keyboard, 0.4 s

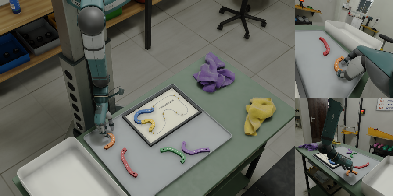R -149 1338 958, 34 92 -19, -42 -3 -91, 13, tips 15 27 124, 15 67 126, 6 44 74. Camera 1379, 1 76 65, 100 -1 0

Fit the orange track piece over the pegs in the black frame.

> f13 index 0 -1 0
